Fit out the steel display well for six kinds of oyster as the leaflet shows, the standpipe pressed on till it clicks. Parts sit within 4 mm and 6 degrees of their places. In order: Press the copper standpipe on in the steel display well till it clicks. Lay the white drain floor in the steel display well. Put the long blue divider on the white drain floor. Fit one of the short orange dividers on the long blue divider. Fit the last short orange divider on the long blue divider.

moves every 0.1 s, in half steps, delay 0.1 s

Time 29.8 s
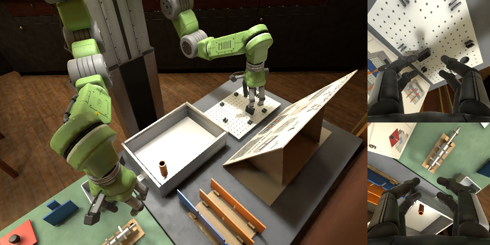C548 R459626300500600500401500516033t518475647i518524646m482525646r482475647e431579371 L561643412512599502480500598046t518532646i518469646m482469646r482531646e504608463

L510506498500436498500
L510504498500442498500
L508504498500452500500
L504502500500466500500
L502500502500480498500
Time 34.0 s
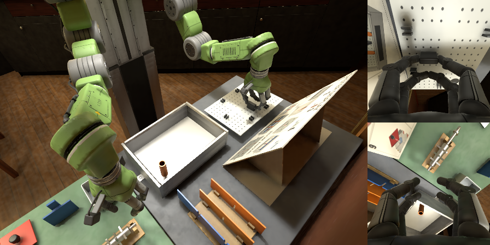C548 R459626300500600500401500516033t518475647i518524646m482525646r482475647e431579371 L563641411510599509434500575030t518522646i518476646m482495640r482505640e507605459

L453422482502546500500
Re502502498 L439452475502558502500e472450509
L435480471502564502500
R500498502 L435494471502566502500
L435498471500566502500
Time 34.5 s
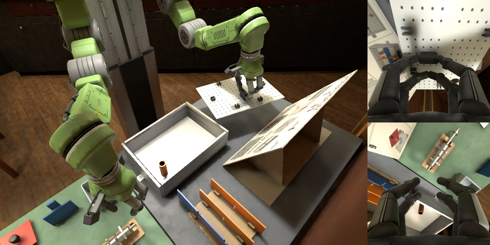C548 R458626300500600500401500516033t518475647i518524646m482525646r482475647e431579370 L549628404514599504476499597030t518522646i518476646m482495640r482505640e500595461

L437496471500566502500
L435498473500568502500
L435496473500566500500
L435496473502566500500
L435496473502566500500
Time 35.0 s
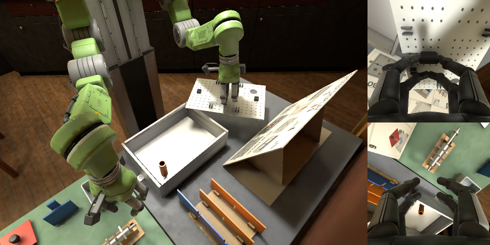C548 R459626300500600500401500516033t518475647i518524646m482525646r482475647e431579370 L532627396514599496537499593030t518522646i518476646m482495640r482505640e495596464

L435498473500566502500
L435496473500566502500
L437494473500566500500
L437496473500566500500
L435496473500564500500
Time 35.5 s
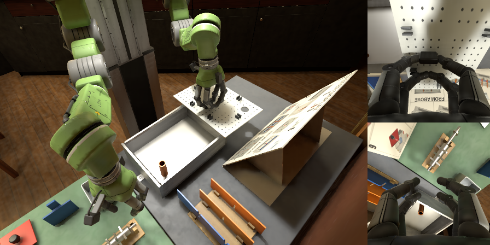C548 R459626300500600500401500516033t518475647i518524646m482525646r482475647e431579370 L515627387509599489584498554030t518522646i518476646m482495640r482505640e492595463

L435496471500566500500
L437496471500566500500
L437496473500566500500
L437494473498566500500
L437494471498566500500
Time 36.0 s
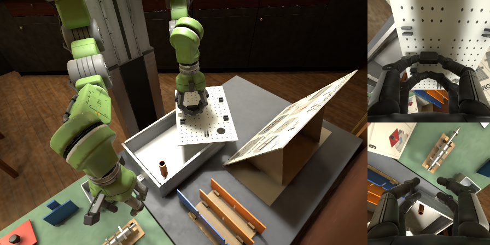C548 R459626300500600500401500516033t518475647i518524646m482525646r482475647e431579370 L497627379502599486600497495030t518522646i518476646m482495640r482505640e489593459

L435494473500566500500
L435494473500566500500
L439498473498564500500
L447508476498556502500
L457516482498544502500
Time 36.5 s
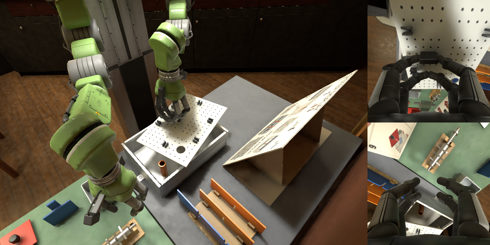C548 R458626299500600500401500516033t518475647i518524646m482525646r482475647e431579370 L478627370493599488576497435030t518522646i518476646m482495640r482505640e486590451

L476522491498526500500
L490524500
L500514504
L502502504498500500500
hold
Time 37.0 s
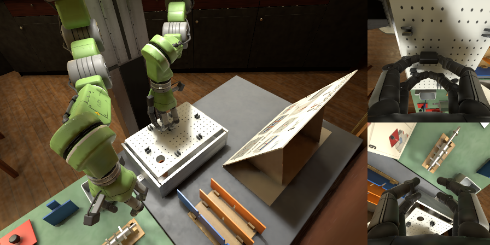C548 R459626300500600500401500516033t518475647i518524646m482525646r482475647e431579371 L475632368491599488568497427030t518522646i518476646m482495640r482505640e486591450

hold
hold
L502508500502500498500
L502516500504500498500
L502516500
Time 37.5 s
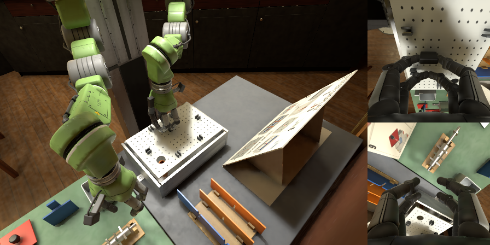C548 R459626300500600500401500516033t518475647i518524646m482525646r482475647e431579370 L475634368492599490568498426030t518522646i518476646m482495640r482505640e486592449

L502510502
L500506504
hold
hold
hold
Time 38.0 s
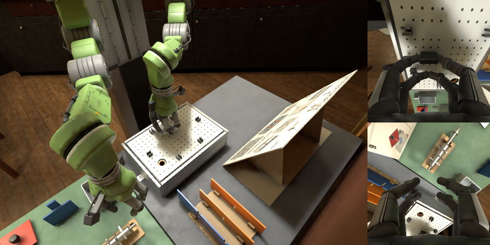C548 R459626300500600500401500516033t518475647i518524646m482525646r482475647e431579371 L475636368492599490568498426030t518522646i518476646m482495640r482505640e486592449

L500504504
L498510504
L498514504e500516500
L500516502498500500500e500516500
L500528502
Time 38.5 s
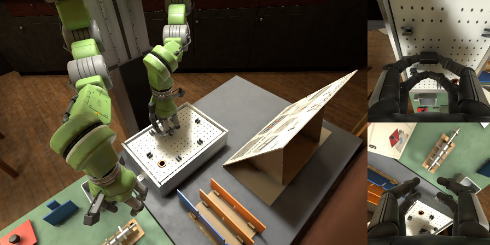C548 R459626300500600500401500516033t518475647i518524646m482525646r482475647e431580370 L475639368492599490567498426030t518522646i518476646m482495640r482505640e486595450

L500536502
L500538504
L500530504
L500522504
L500518504
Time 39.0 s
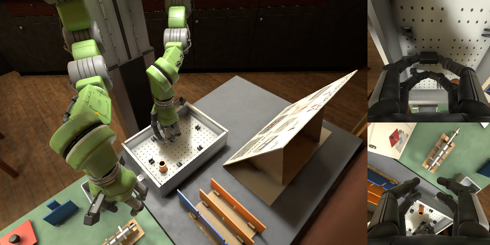C548 R459626300500600500401500516033t518475647i518524646m482525646r482475647e432580370 L475648368492599490568498426030t518522646i518476646m482495640r482505640e486598451

L500508502
hold
L500500504
hold
Rt500503500i500498501m500498501r500503500 L500502504t500477491i500533486m500516491r500484491
R506500506500510500500t500505500i500496501m500496501r500506500 L500500504t500492498i500512497m500506498r500494498
R512502507500522500500t500505500i500496500m500495500 Lt500501500i500500501m500499500r500501500
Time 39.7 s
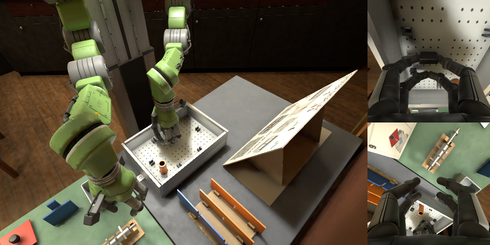C548 R459626300500600500402500519029t518478647i518523647m482524647r482477647e432580370 L475649368492599489568498426031t518523646i518476646m482495641r482506641e486598451

R520506507500536500500t500501499i500498499m500498499r500502499 L500498504t500501500i500499500
R528510509500546500500t500507498i500489497m500489497r500510497 Lt500501500i500498500m500499500r500501500
R533512511500554500500t500502500i500498500m500497500r500502500 L500496502t500501500m500498500r500502500
R535512512500558500500t500504499i500494498m500493498r500507498 L502490502t500505499i500495499m500492501r500508501
R535510512500558500500t500498501i500502501m500502501r500497501 L504476504t500507500i500493500m500483504r500517504
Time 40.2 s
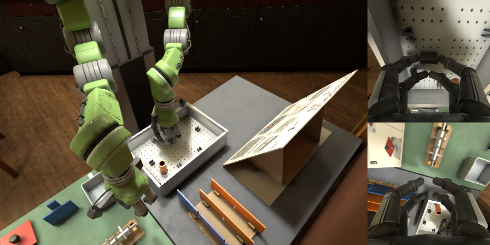C548 R466629301500600500419500559016t518484646i518516645m482516646r482485646e435583370 L475649368492599489568498426038t518527646i518473646m482491641r482510641e486598451

R535510510498558500500i500502501 L510466510t500505500i500495500m500482504r500518504
R535512510498558500500 L533462526502500500500t500501501i500498501m500486504r500514504
R535512512500558500500 L558466545504500498500t500499500i500501500m500492502r500508502
R535512512500560500500 L575474557506500498500
R535510512500560500500 L581480562506500498500m500497500r500502500
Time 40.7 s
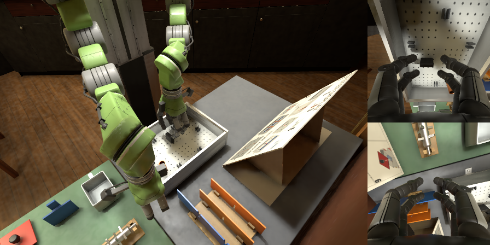C548 R476633304499600500461499592020t518482646i518518646m482517646r482482646e439587370 L486640376493599491568498426046t518531646i518469646m482471646r482529646e488596457

R535512510500558500500 L583482564506500496500i500501500
R535512510498558500500 L583482562506500496500m500499500r500501500
R533512511498560500500 L583482560506500496500
R533512511498560498500 L585484562506500496500
R533512511500558498500 L585484564506500496500
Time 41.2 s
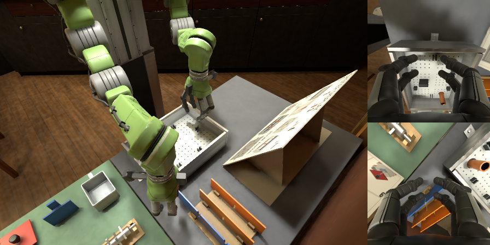C548 R485637306499600500516500599020t518482646i518518646m482517646r482482646e444589369 L508636392495600494568499426045t518531646i518470646m482470646r482530646e491594468

R535510510500558500500 L583482562506500496500
R533510511500558500500 L583482562506500494500
R531512511498554500500 L581484560506500494500
R528510509498548498500 L571486555506500496500
R522506507500542498500 L558488545
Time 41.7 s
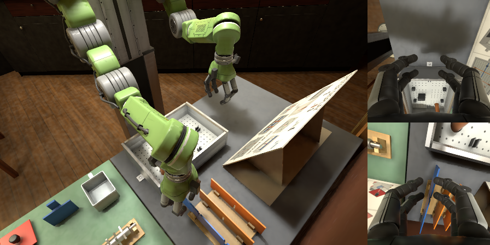C548 R494640308499600500562500579020t518482646i518518646m482517646r482482646e448590369 L530631408498600498568500426045t518531646i518470646m482470646r482530646e492589473

R514506507500530500500 L542490532504500496500
R510504504500518500500 L527494523
L513498511
hold
R498498502498502500500
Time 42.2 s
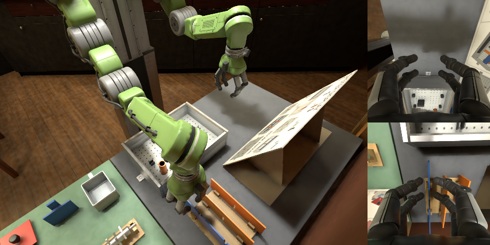C548 R496641309499600500573500568020t518482646i518518646m482517646r482482646e450590369 L536630413500600500568500426045t518531646i518470646m482470646r482530646e493587473

L498498502
R498498502500500500500
hold
hold
R500508502
R502520502500500498500
